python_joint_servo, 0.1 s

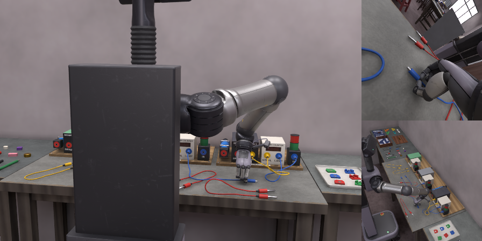R joints 111 47 33 85 128 85 22, 399 -287 -1, 0 0 -100, -100 8 0, 0, tips 14 28 91, 16 45 92, 5 37 62, -8 34 56. Torso joints 707. Base. Camera -897 -241 469, 97 14 -19, 15 -99 1
arm.servo_j([1.929, 0.813, 0.581, 1.488, 2.242, 1.486, 0.388])
arm.gripper.move(0.000)
arm.move_thumb(0.014, 0.028, 0.091)
arm.move_index(0.016, 0.045, 0.092)
arm.move_middle(0.005, 0.037, 0.062)
arm.move_ring(-0.008, 0.034, 0.056)
torso.move(0.707)
base.move(0.000, 0.000, 0.000)

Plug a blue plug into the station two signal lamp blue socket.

arm.move_thumb(0.015, 0.032, 0.088)
arm.move_index(0.017, 0.040, 0.089)
arm.move_ring(-0.008, 0.034, 0.054)
